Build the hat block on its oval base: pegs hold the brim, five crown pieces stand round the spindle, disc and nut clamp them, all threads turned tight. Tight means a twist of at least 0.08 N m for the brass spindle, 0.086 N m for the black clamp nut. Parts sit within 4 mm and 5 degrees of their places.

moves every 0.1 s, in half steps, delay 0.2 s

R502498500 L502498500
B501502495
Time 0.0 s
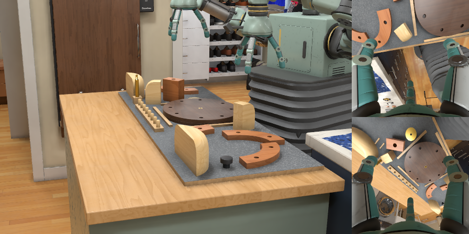C516 R507550690500600500558500418142t500418647i571541647m429541647e508515756 L562566626500600500442500582142t500582647i571459647m429459647e620519589

B504508482
B507516464
B511523447
B513528436
B515530430
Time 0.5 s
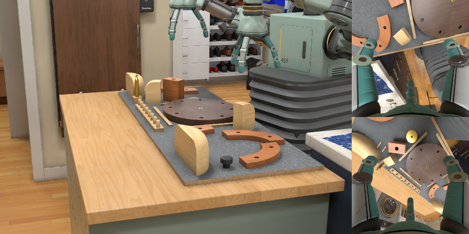C516 R506550696500600500550500414142t500418647i571541647m429541647e512515761 L555566627500600500450500586142t500582647i571459647m429459647e610520584

B515530430
B514527436
B511522448
L504496504 B508515464
B504508482
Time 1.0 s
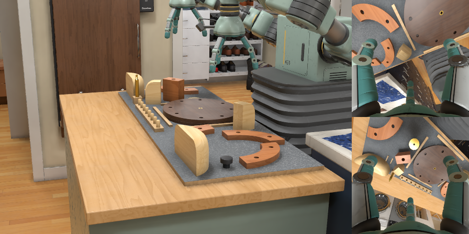C516 R506550706500600500531500405142t500418647i571541647m429541647e524515769 L539566629500600500468500595142t500582647i571459647m429459647e587519577

hold
hold
hold
hold
hold
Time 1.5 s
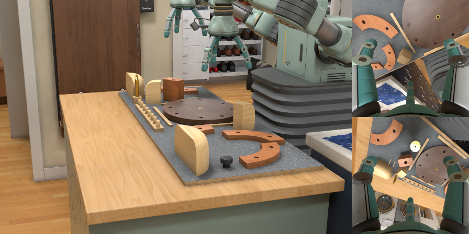C516 R506550709500600500527500404142t500418647i571541647m429541647e529515772 L536565631500600500473500596142t500582647i571459647m429459647e578519576

hold
hold
hold
R502506522 L494502497500494500500t500497500i497502500m503502500
R501518548 L481510494500486500500t500488500i490506500m510506500
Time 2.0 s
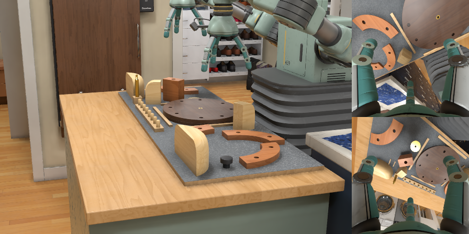C516 R506550709500600500527500404142t500418647i571541647m429541647e529515771 L536566630500600500473500596142t500582647i571459647m429459647e578519576

R497534586 L463520488500476500500t500488500i490506500m510506500
R496548614 L449528487500468500500t500490500i491505500m509505500
R494556634 L437536484500462500500t500494500i490505500m510505500
R496558642 L428542481500456500500t500495500i490505500m510506500
R499554633 L424546478500452502500t500495500i491506500m509506500
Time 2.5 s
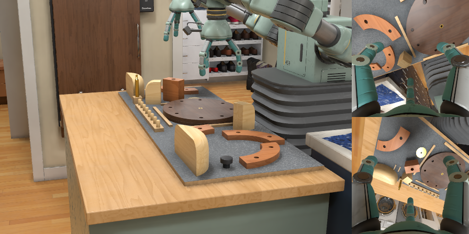C516 R505556723500600500527500404142t500418647i571541647m429541647e531519781 L530569628501600500460500592120t500568647i559466647m441466647e577521577

R498546616 L422548476500450502500t500494500i491506500m509506500
R499536588 L422548474498450502500t500493500i490506500m510506500
R500526564 L420548474498452502500t500492500i490505500m510505500
R502514536 L422550474500452502500t500491500i490506500m510505500
L422552474500452502500t500491500i490506500m510506500
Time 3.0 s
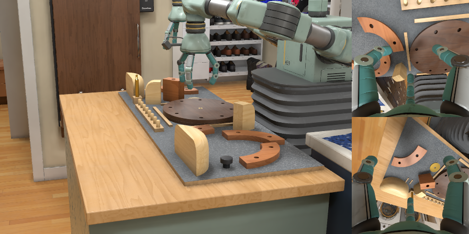C516 R504566747500600499527499404142t500418647i571541647m429541647e541528802 L514579624501600500432500573090t500558647i544475647m456475647e570528580

L424552476500452502500t500492500i489506500m511506500
L426552476500452500500t500489500i489506500m511506500
L430550479500456502500t500488500i489506500m511506500
L438548480500460502500t500488500i489507500m511507500
L449544483500466502500t500487500i495503500m505503500
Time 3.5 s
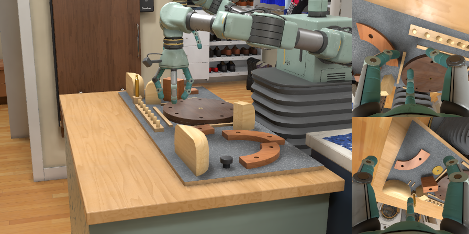C516 R504568751500600500527500404142t500418647i571541647m429541647e544530805 L497590619501600500411501546056t500543647i528484647m472484647e562535588

L459540486500474502500t500487499i494503499m506503499
R502496498 L473534489500482502500t500487499m504502499
L483528492498488502500t500495498i490506497m510506497
Lt500498500i498501500m502501500
L500506498t500496499i495503498m505503498
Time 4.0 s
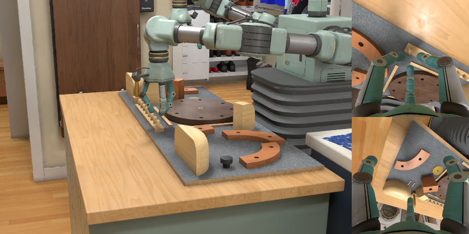C516 R504568751500600500527500404142t500418647i571541647m429541647e544530805 L487600616500600500403500526025t500522646i517490646m483490646e555543596

Lt500487496i487507493m513507493
Lt500501500i501500500m499500500
Lt500503502i507496503m493496503
hold
hold
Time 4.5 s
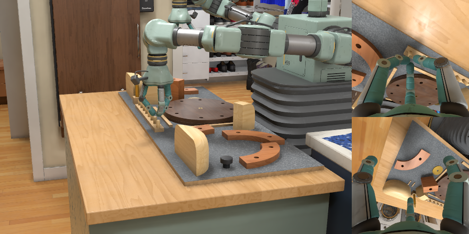C516 R504568751500600500527500404142t500418647i571541647m429541647e544530805 L486601616500600499403500525016t500519645i513493645m488493644e555543596

hold
R506494499 L506496499
hold
hold
hold
hold
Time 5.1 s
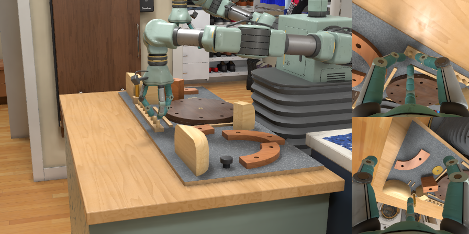C516 R504568751500600500527500404142t500418647i571541647m429541647e544530805 L487601616500600499403500525025t500521647i517490646m483490646e555543596

L502506498502500500500
L500516498
L500528498
L502532498502500500500
L504530498
L504524498
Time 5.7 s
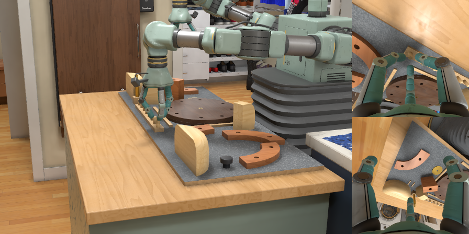C516 R504567751500600500527500404142t500418647i571541647m429541647e544530805 L486603616500600500403500525025t500521647i517490646m483490646e555545596

hold
L502506498500500500500
hold
L504498498t500496500i497502500m503502500
Lt500495500i496502500m504502500
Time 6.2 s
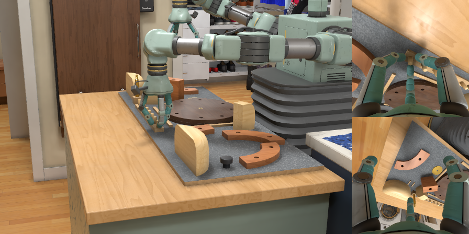C516 R504567751500600500527500404142t500418647i571541647m429541647e544530805 L486608616500600501403500525025t500521647i517490646m483490646e555548596

Lt500495500i496503500m504502500
Lt500495500i496503500m504503500
Lt500495500i496503500m504503500
Lt500495500i495502500m504503500
Lt500495500i495502500m505502500
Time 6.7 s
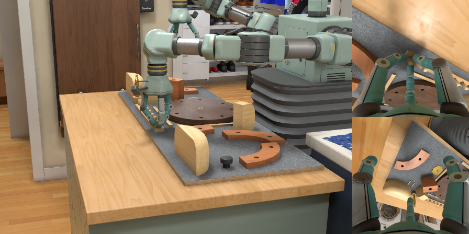C516 R504567751500600500527500404142t500418647i571541647m429541647e544530805 L486608615500600501403500525013t500514647i513493647m487493647e555548595

Lt500498499i497502498m504502498
Lt500495497i493505495m508504495
Lt500492494i489507492m512507492
L504494500m511506493
L504480500t500492496i489505494
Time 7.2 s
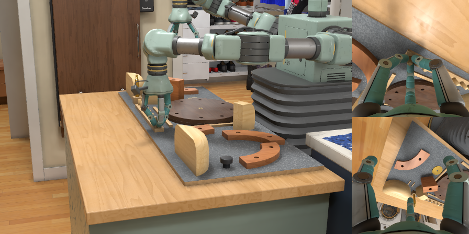C516 R504567751500600500527500404142t500418647i571541647m429541647e544530805 L486608615500600501403500525008t500511647i511494647m489494647e555548595

L506464501
L518456506m510506494
L537458512
L570464525e529486453
L597466536e540490438
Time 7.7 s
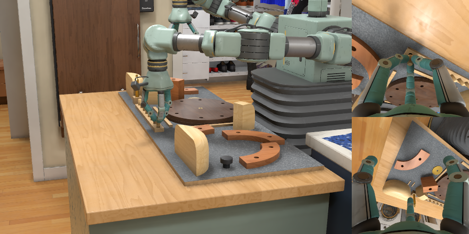C516 R504567751500600500527500404142t500418647i571541647m429541647e544530805 L487604616500600501403500525007t500511646i510495646m490494646e555545595

L620472546e543500434
L629474551
L633480554
R502498498 L633486554
L631492554500500498500
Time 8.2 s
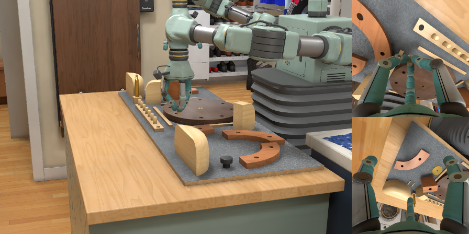C516 R504567751500600500527500404142t500418647i571541647m429541647e544530805 L505597623500600500403499525007t500511646i510495646m489494646e563543583

L624498551
L606506543
L585514533500500498500
L556522520
L533526511
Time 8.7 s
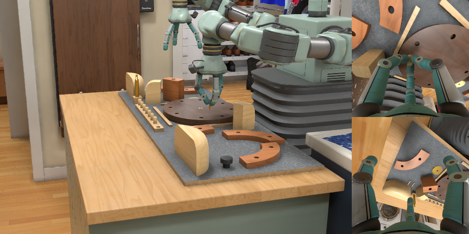C516 R504567751500600500527500404142t500418647i571541647m429541647e544530805 L532596635499600500403499525007t500511646i510494646m489494646e570545575

hold
hold
L504502500
hold
hold
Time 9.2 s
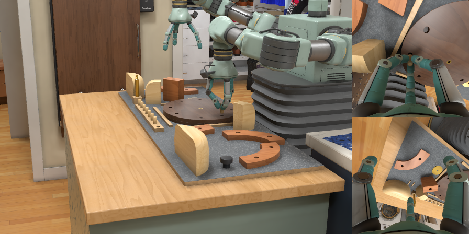C516 R504567751500600500527500404142t500418647i571541647m429541647e544530805 L537600637500600500403500525007t500511646i510494646m489494646e570548575

hold
hold
hold
L500498498
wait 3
Li491506495
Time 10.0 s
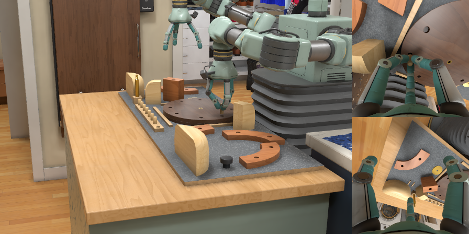C516 R504567751500600500527500404142t500418647i571541647m429541647e544530805 L537601637500600500403500525007t500511646i510494646m489494646e569548575

hold
hold
hold
L504502498
L504506498
L504512498
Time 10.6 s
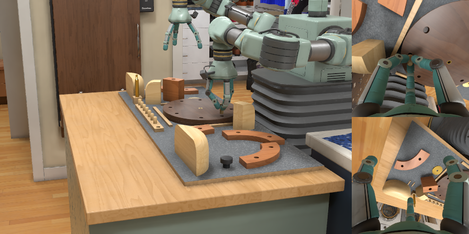C516 R504567751500600500527500404142t500418647i571541647m429541647e544530805 L537601637500600500403500525007t500511646i511495646m490494646e569548575

L502514500
L502514500
L502512500
L502512498
L502512498
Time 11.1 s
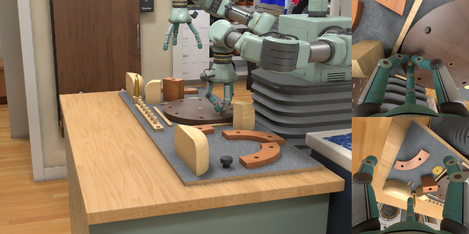C516 R504567751500600500527500404142t500418647i571541647m429541647e544530805 L537604637500600500403500525007t500511646i511495646m490494646e569550575

hold
hold
hold
Li491504495m509505495
Lt500497498i496502498m504502498
Lt500501500i501500500m499500500
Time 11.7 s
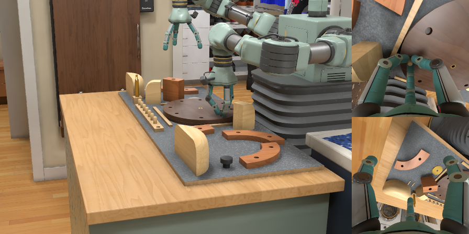C516 R504567751500600500527500404142t500418647i571541647m429541647e544530805 L537606637500600500403500525007t500511646i511495646m490494646e569551575

Lt500502500i502499500m499499500
Lt500503500i502499500m498499500
Lt500504500i503498500m497498500
Lt500506500i505497500m495497500
Li504497500
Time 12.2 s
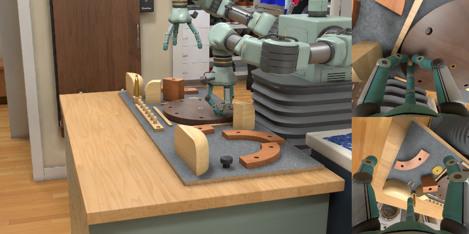C516 R504567751500600500527500404142t500418647i571541647m429541647e544530805 L537606637500600500403500525012t500514646i513494646m488493646e569551575

Lt500503500
hold
hold
L502482498
L502460498
L490448497500502500500
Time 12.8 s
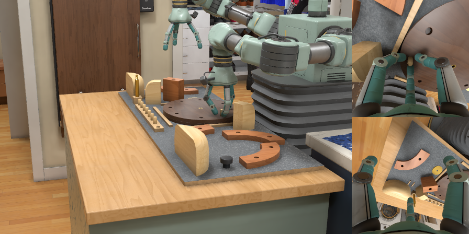C516 R504567751500600500527500404142t500418647i571541647m429541647e544530805 L537606637500600500403500525023t500520646i517490646m483491646e569551575

L473452493500504500500
L437466486500508500500
L402474478500514500500
L370482471500518500500
L353486467500522502500
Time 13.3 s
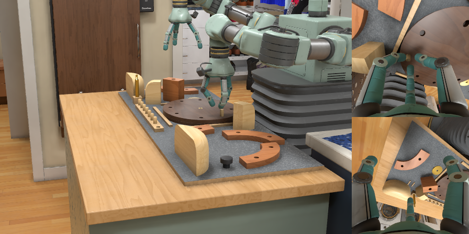C516 R504567751500600500527500404142t500418647i571541647m429541647e544530805 L533598636500600500404500527023t500520646i517490646m483491646e569545576

L345494464500522502500
L345498464500522504500
L357508465500520502500
L374514469500518504500
L404520476500514504500
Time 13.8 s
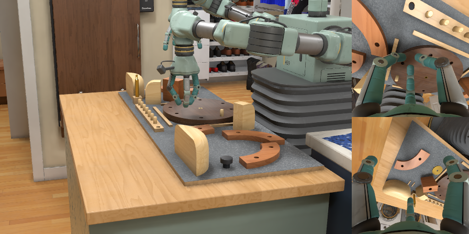C516 R504567751500600500527500404142t500418647i571541647m429541647e544530805 L501596629501600501409501541023t500520646i517490646m483491646e558540592

L433524483500510504500
L465522488498506502500
L484514494
hold
L502498498500500502500
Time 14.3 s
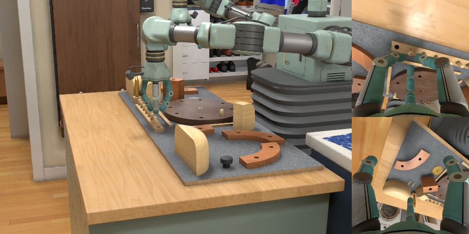C516 R504568751500600500527500404142t500418647i571541647m429541647e544530805 L484600625501600501412500548023t500520646i517490646m483491646e552542603

hold
hold
hold
hold
hold
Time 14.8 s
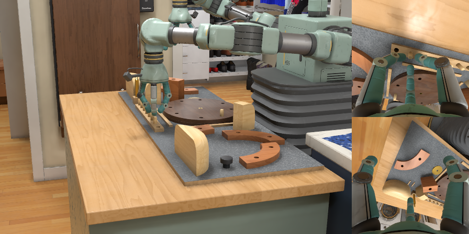C516 R504567751500600500527500404142t500418647i571541647m429541647e544530805 L483601625500600500413500549023t500520646i517490646m483491646e551543604

hold
L506498501
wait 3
L504506498
L504516498
L504526498
L504530498
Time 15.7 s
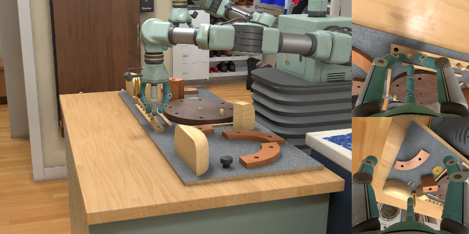C516 R504567751500600500527500404142t500418647i571541647m429541647e544530805 L484601625500600500413500549023t500520646i517490646m483491646e551543604

L504528498
L504522498t500496500i497502500m504502500
L504512498i496502500
Lt500495500i496502500m504502500
Lt500495500i496502500m504502500
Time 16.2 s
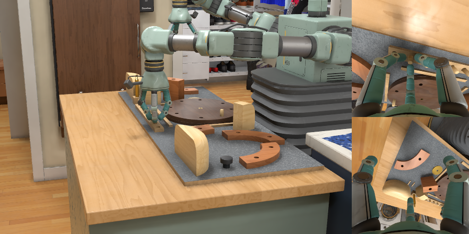C516 R504567751500600500527500404142t500418647i571541647m429541647e544530805 L484607625500600500413500549020t500518646i516491646m484491647e551546603

Lt500495500i496502500m504502500
Lt500495500i496502500m504502500
Lt500499500i498501500m501500500
Lt500497498i496502497m505503497
Lt500494497i492505495m509505495
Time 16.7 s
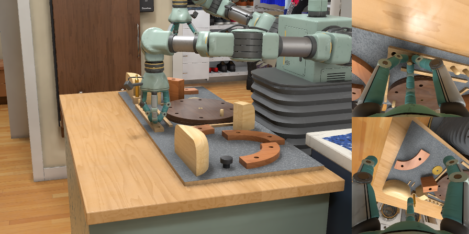C516 R504567751500600500527500404142t500418647i571541647m429541647e544530805 L484608625500600500413500549009t500511647i512493647m489493647e551547603

Lt500492495i489506493m511507493
L502496498t500492496
L504480498
L506464501
L521456508m510505494
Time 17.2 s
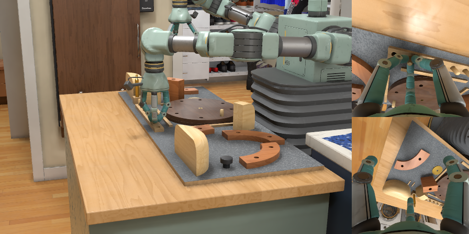C516 R504567751500600500527500404142t500418647i571541647m429541647e544530805 L484607625500600500413500549007t500511646i511494646m490494646e551547603

L540460518e513488475
L573466534e523490452
L600470548
L621474558
L632476566
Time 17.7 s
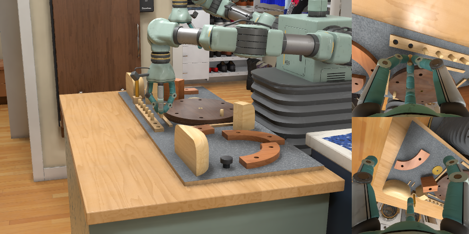C516 R504567751500600500527500404142t500418647i571541647m429541647e544530805 L490601629500600500413500549007t500511646i511494646m490494646e554543599

L636480568
L636484568
L636488566
L636490566
L634494566
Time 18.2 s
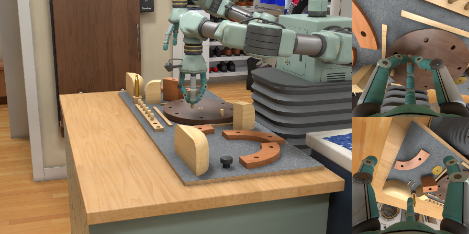C516 R504567751500600500527500404142t500418647i571541647m429541647e544530805 L519596644499600500413499549007t500511646i511494646m490494646e561542587

L628500565e489520511
L613508556e484528518
L592514546
L561522528
L537524516
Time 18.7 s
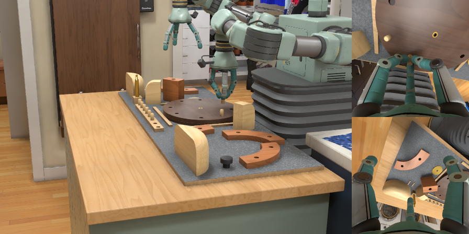C516 R504568751500600500527500404142t500418647i571541647m429541647e544530805 L543597656499600500413499549007t500511646i511494646m490494646e559545589

L517520508
hold
hold
hold
L502498498
